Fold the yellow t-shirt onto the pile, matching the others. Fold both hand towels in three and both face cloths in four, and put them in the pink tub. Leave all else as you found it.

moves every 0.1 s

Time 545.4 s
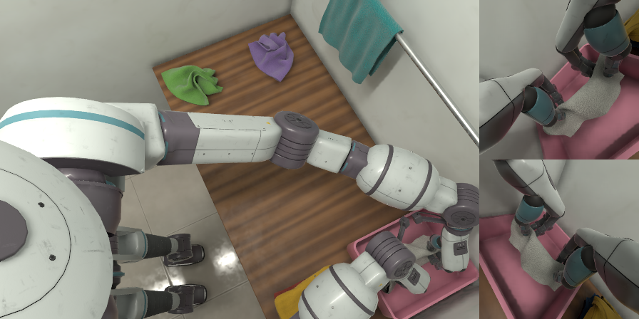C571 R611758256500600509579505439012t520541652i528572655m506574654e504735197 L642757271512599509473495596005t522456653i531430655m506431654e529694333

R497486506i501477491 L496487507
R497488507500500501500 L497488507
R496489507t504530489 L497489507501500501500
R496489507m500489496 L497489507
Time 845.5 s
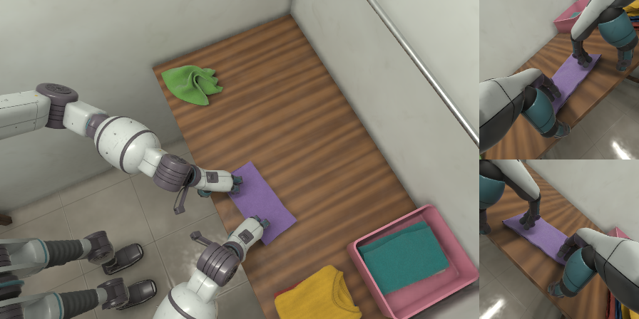C571 R503774283500600500575500566070t521513653i530603654m506603654e422742172 L482773321500600500402500481070t521487653i530396655m506397655e358729376

R498496494504502495500 L510493495500508499500i500508500m500509500
R497496492505502493500 L512492493500510499500t500495500i500511500m500506500
R497496492505501493500 L514491493500511499500t500497500i500505500m500506500
R496496491506501493500 L514492493500511499500t500497500i500505500
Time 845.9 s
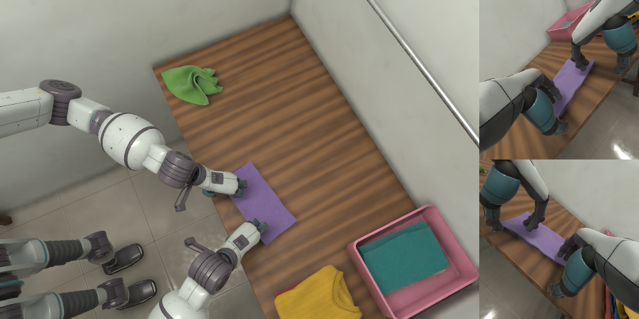C571 R502772280509599507576489564070t521513653i530603654m506603654e415742166 L487770319502600500400502494053t521480653i530407655m506406655e362727378

R496495491506502492500e479500482 L515492493500512499500t500497500
R496496491506502492500e476500484 L515493493499512499500t500501500i500501500
R496496491507502491500e473501486 L516494492499512498500t500495499i500504499m500502499
R496495491507502491500 L517494491499513498500t500499500i500500499m500500499
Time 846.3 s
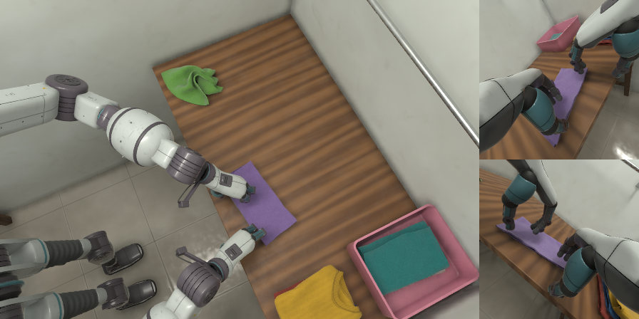C571 R501769277521597516576474560070t521513653i530603654m506603654e406742160 L494767316504600500401504512048t521478653i530409655m506409655e369723380

R495497490507502492500 L516497490500513499500t500498500i500501500m500501500
R496495491507502492500 L519496491500513499500i500498500m500499500
R496496492506502492500 L519499490500514499500
R497497492506502492500 L521501489500514500500i500499500
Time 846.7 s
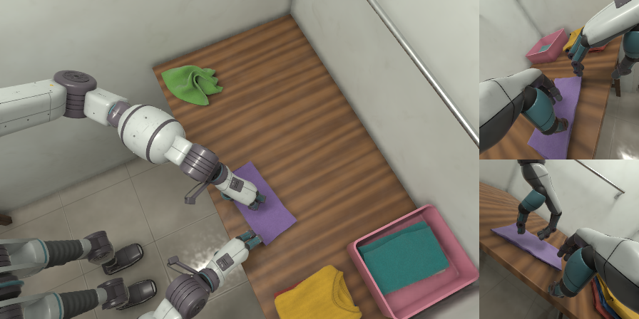C571 R500768274531592523574462556070t521513653i530603654m506603654e394743156 L500766312505600499404505529046t521476653i530409654m506409654e377719381

R498497492506502492500 L523501487500514501500t500499500
R497498493506502493500 L525502486500514501500e533486494
R497498493505502494500 L526502485500514501500
R498499495503501496500 L526503486500513501500
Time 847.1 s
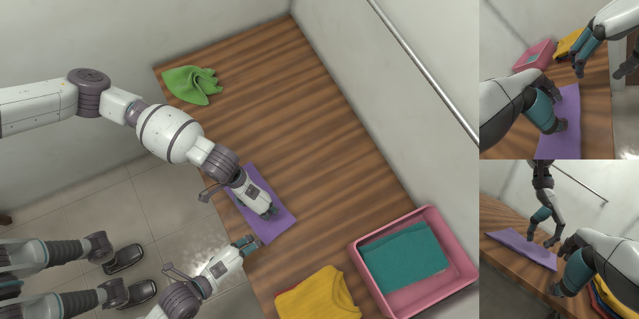C571 R499766271542586530570449549070t521513653i530603654m506603654e383743156 L511766305503600499414503550046t521475653i530409654m506409654e390713378

L524503486500513501500
L523503487500513501500
L520504487500513501500
L517506488500512501500
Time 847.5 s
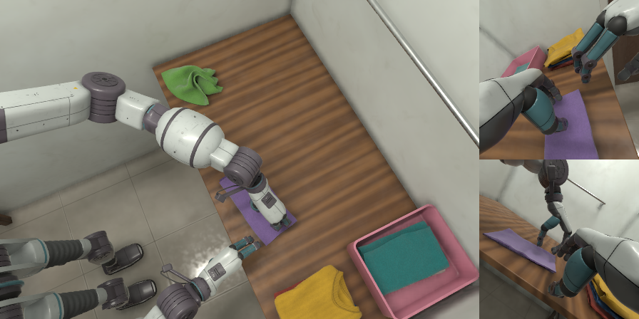C571 R499766270543585531569447549070t521513653i530603654m506603654e381743156 L520768300501600499423502564046t521475653i530409654m506409654e403709371

L514506489501511500500
L511506491501511500500
L508507492500511500500
L506514494499509500500
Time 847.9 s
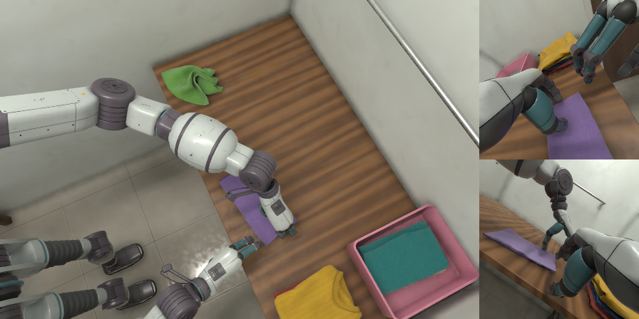C571 R499766270543585531569447549070t521513653i530603654m506603654e381743156 L526771295501600500437501578046t521475653i530409654m506409654e410707365

L503521495498506499500
L501515497
L500505500500501499500
hold
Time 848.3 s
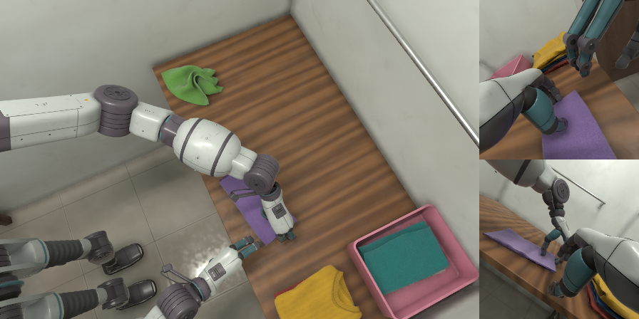C571 R499765270543585531569447549070t521513653i530603654m506603654e381743156 L527776294502600498441503581046t521475653i530409654m506409654e411709362

hold
hold
hold
L499501502
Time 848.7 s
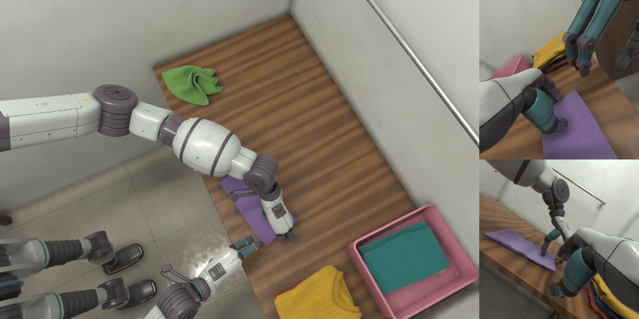C571 R499766270543585531569447549070t521513653i530603654m506603654e381743156 L527776294502600498442502581046t521475653i530409654m506409654e411709362

L498502504
L498504503
L500504502
L500504500
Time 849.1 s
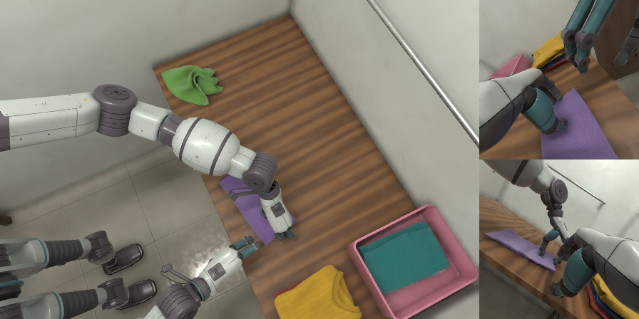C571 R499766270543585531569447549070t521513653i530603654m506603654e381743156 L526778295502600498441503581046t522475653i530409654m506409654e410710362

L500503500
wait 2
L499503501t500497500i500503500m500503500
L498503502t500496500i500504500m500504500
L498502503499500500500i500504500
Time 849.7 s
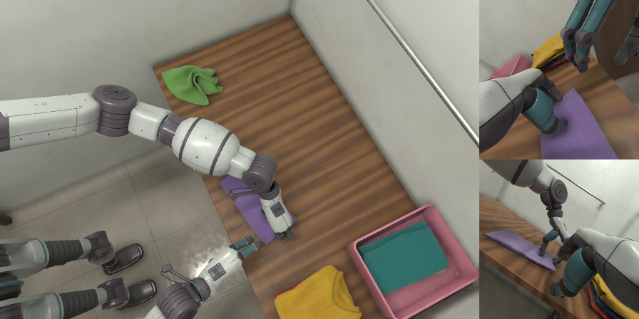C571 R499766270543585531569447549070t521513653i530603654m506603654e381743156 L526778295502600498441502581044t521474653i530410654m506410654e410710362

L498502503t500496500i500504500m500504500
L498503502i500504500m500504500
L498503502t500497500i500504500m500504500
L498502502t500497500i500504500m500504500
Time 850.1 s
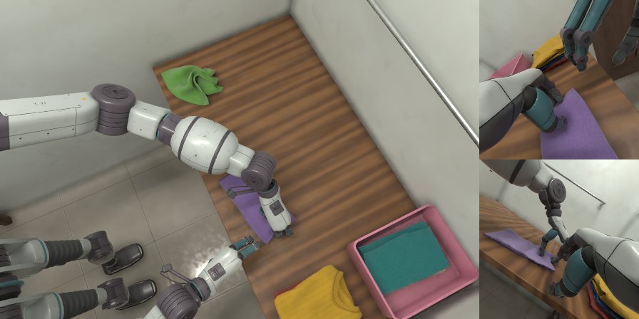C571 R499766270543585531569447549070t521513653i530603654m506603654e381743156 L525778296502600498442503581034t522469653i530415654m506415654e409710363

L498502503t500497500i500504500m500504500
L498503503499500500500t500497500i500504500m500504500
L498503502t500497500i500505500m500504500
L497502502t499497500i500505500m500504500
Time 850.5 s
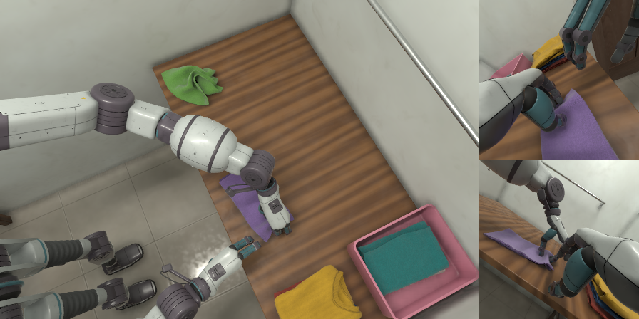C571 R499766270543585531569447549070t521513653i530603654m506603654e381743156 L525778297502600497442504581025t522465653i530420655m506420654e408711364

L497502502i500505500m500504500
L498503503499500499500t500497501i500505500m500504501
L498503503i500505500m500504501
L498503503t500497500i500505500m500505500
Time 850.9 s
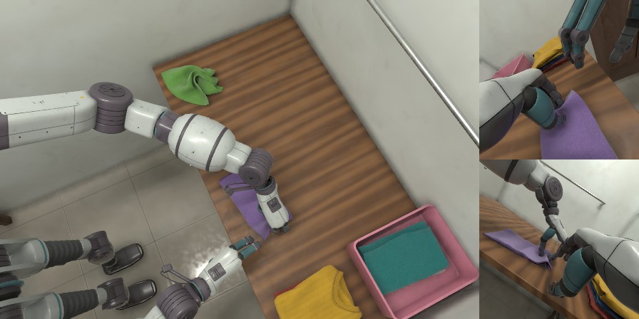C571 R499766270543585531569447549070t521513653i530603654m506603654e381743156 L524778298503600496442505581017t521462653i530424655m506424655e407711365

L498503503t500495500i500506500m500506500
L498503503i500506500m500506500
L498503503t500496500i500507499m500506499
L498503503t500495500i500508499m500507499
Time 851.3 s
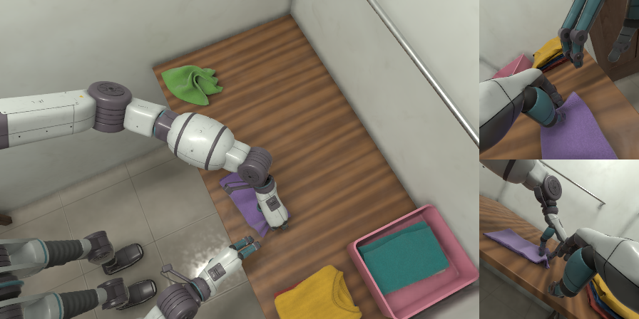C571 R499766270543585531569447549070t521513653i530603654m506603654e381743156 L523778299504600496442505581008t522458654i530430656m506430655e406711366

Lt500494500m500507499
Lt500499500i500503499
L499504501t500496499i500506499m500503499
Lt501484495i499514496m501506497
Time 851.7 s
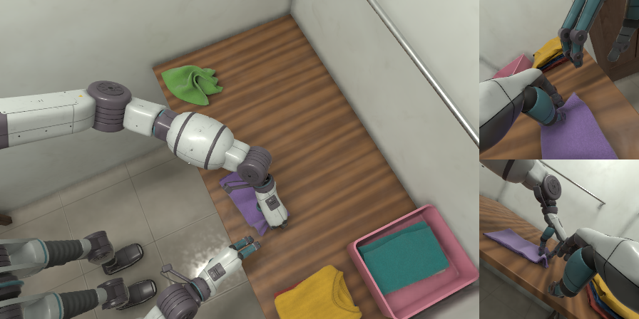C571 R499766270543585531569447549070t521513653i530603654m506603654e381743156 L523778299504600496442505581006t521458654i530431656m505433656e406711366

Lt503472490i499521492m501510495
Lt504464485i498525488m501513493
hold
hold
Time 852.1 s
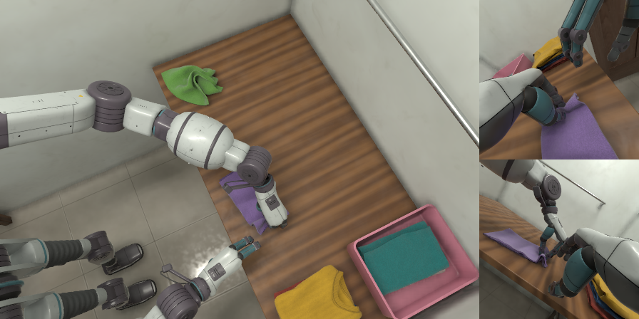C571 R499766270543585531569447549070t521513653i530603654m506603654e381743156 L523778300503600496442505581001t522456654i531434655m505434655e406711366

Li497523489
L499500500e502496502
L499494501501500501500
L499489501502500502500
L499486501502500502500
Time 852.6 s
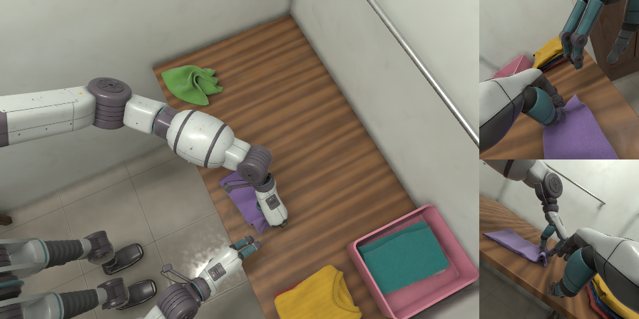C571 R499766270543585531569447549070t521513653i530603654m506603654e381743156 L523775300502600497441503581001t522456654i531434655m505434655e407709368

L498484502502500501500
L498483504501500501500
L496484506
L495484507499500500500
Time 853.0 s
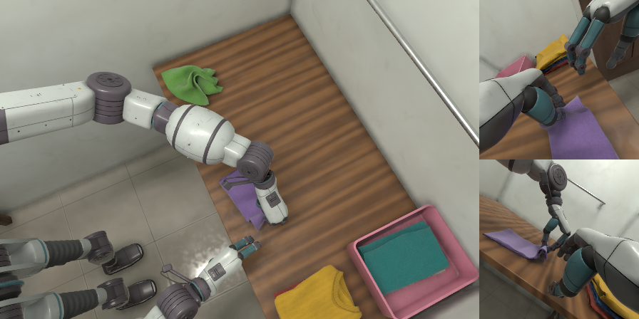C571 R499765270543585531569447549070t521513653i530603654m506603654e381743156 L522768301501600499441501581001t522456654i531434655m505434655e407706371

L494485508498500499500
L493486509497500499500
L492489511497500498500
L492491511497501498500
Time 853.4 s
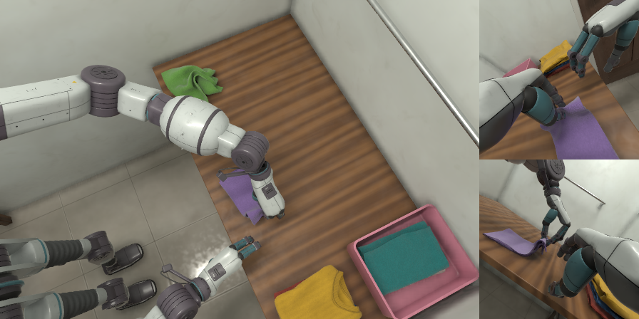C571 R499766270543585531569447549070t521513653i530603654m506603654e381743156 L519763305503600497441504581001t522456654i531434655m505434655e402706376

L492492512497500498500
L492492511496500498500
L493496509
L497498504
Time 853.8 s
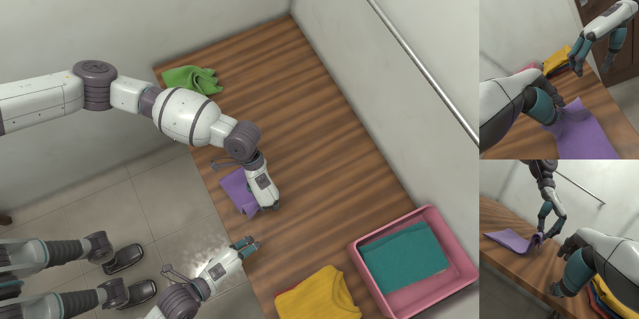C571 R499766270543585531569447549070t521513653i530603654m506603654e381743156 L516759310506599492442510581001t522455653i531434656m505434655e397706380

hold
hold
R500500500
hold
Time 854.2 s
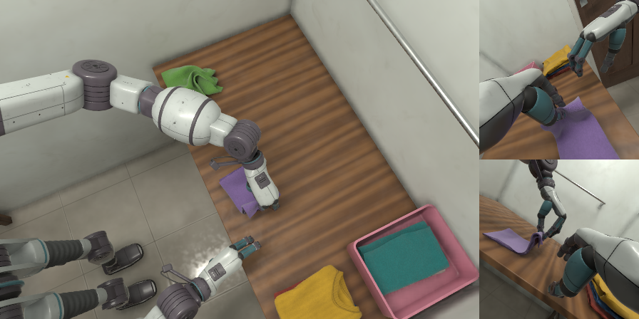C571 R499766270543585531569447549070t521513653i530603654m506603654e381743156 L516759310506599492442510581001t522455653i531434656m505434655e397706380

L499500501
L497501504498500498500
L494502508496500497500
L492503510495500497500
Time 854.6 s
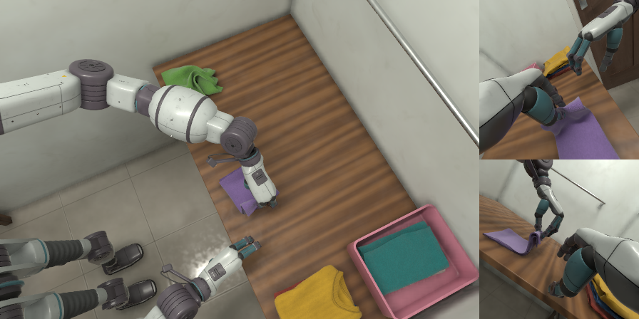C571 R499766270543585531569447549070t521513653i530603654m506603654e381743156 L514760312509599488442514580001t522455653i531434656m505434655e394707381

L492503510494500496500
L491505511494500496500
L491507513494500496500
L491508513494500496500e480507506
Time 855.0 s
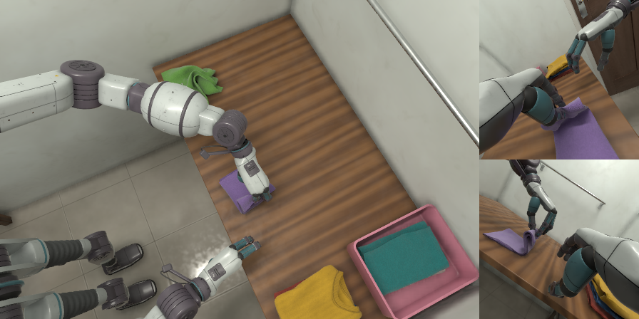C571 R499765270543585531569447549070t521513653i530603654m506603654e381743156 L511761316515597480443525579001t522455653i531434656m505434655e386711384

L490511514494500496500
L490512514494500496500
L490513514494500496500
L491513512495500496500
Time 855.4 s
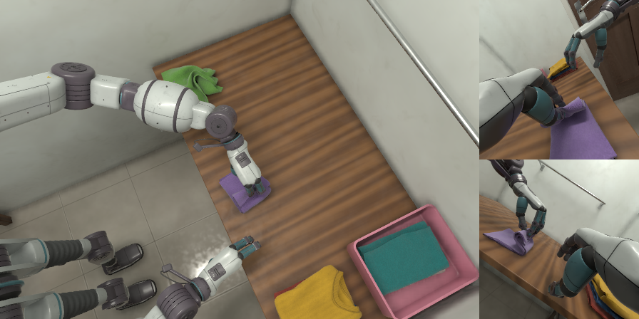C571 R499765270543585531569447549070t521513653i530603654m506603654e381743156 L507766322520594472445534576001t522455653i531433656m505434655e377715385

L492513510495500497500
L493512509496500497500
L494512508497501498500
L496507505498500499500
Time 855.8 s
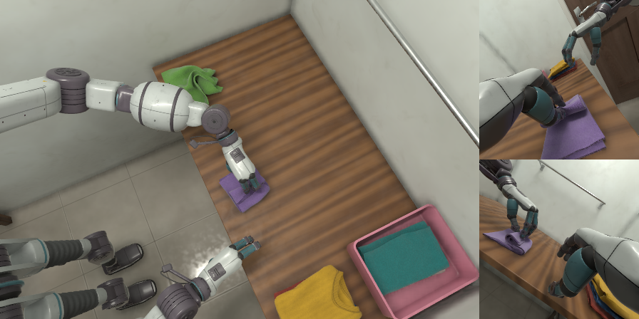C571 R499765270543585531569447549070t521513653i530603654m506603654e381743156 L504771326524592467447540574000t522455653i531433656m505434655e372719383

hold
hold
hold
L500501500502500501500
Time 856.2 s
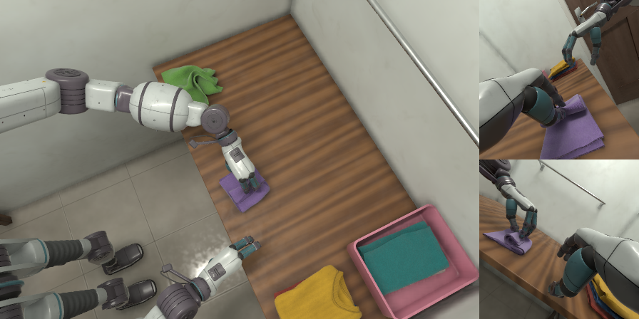C571 R499765270543585531569447549070t521513653i530603654m506603654e381743156 L504771326524592467446540574000t522455653i531433656m505434655e371719383

L501500499503500502500t502479492i498514494m501503497
L501499499504500503500t500504499i499487501m501487500
L500499499504501503500t499523500i499476500m500472500
L500500499504500503500t500528500i499473499m500474500
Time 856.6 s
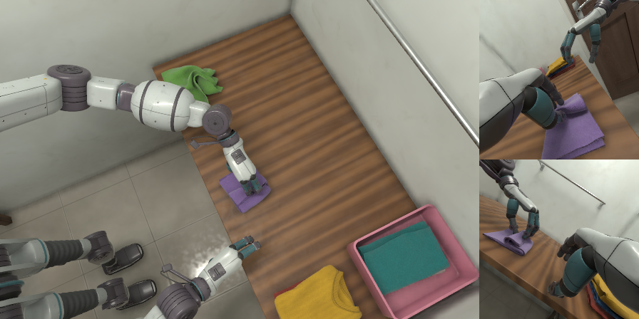C571 R499765270543585531569447549070t521513653i530603654m506603654e381743156 L504771326520594472445535576016t522459653i530423656m506422655e373717384

L500500499504500503500t500524501i499479498m500480500
L501499499504500503500t500509500i500491499m500493500
L501499499504500503500
L500501498504500503500t500499500
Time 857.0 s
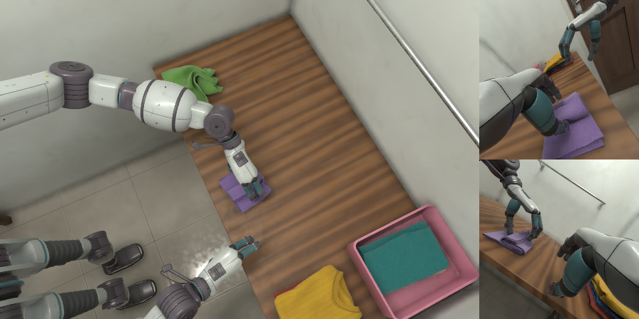C571 R499766270543585531569447549070t521513653i530603654m506603654e381743156 L504771325516596478444527578057t522481653i530403655m506403655e376715385

L501499499505500503500
L501499500505500503500
L500500499504500503500
L500500499504500503500e507493503
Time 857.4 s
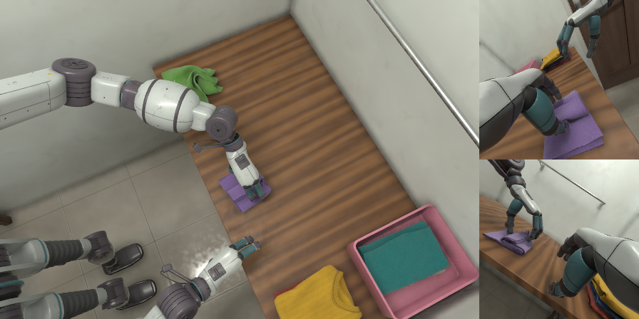C571 R499766270543585531569447549070t521513653i530603654m506603654e381743156 L504771325511598484442520579057t522481653i530404655m506404655e378712386

L501499499504500503500
L500499499504500503500
L500500498504500503500
L501499498504500503500
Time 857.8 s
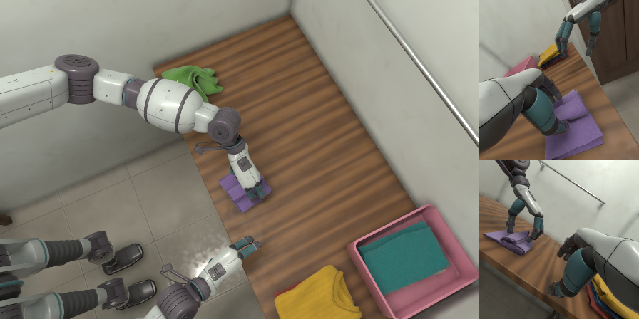C571 R499766270543585531569447549070t521513653i530603654m506603654e381743156 L504771325508599489442513580057t522481653i530404655m506404655e382710387

L501501499504500503500
L500502500504500502500
L498504502503500502500
L497504503502500502500
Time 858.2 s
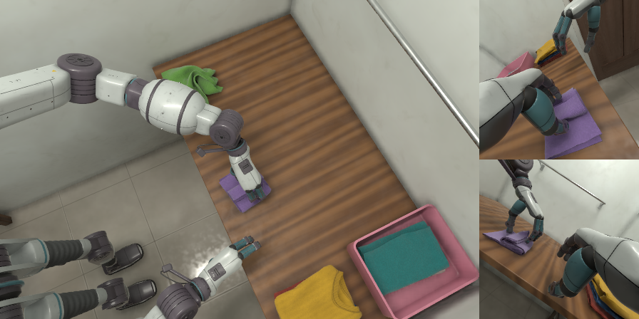C571 R499766270543585531569447549070t521513653i530603654m506603654e381743156 L504772325504600495441507581057t522481653i530404655m506404655e384708387

L497504505502500501500
L496502506
L495501507501500501500
L494501507
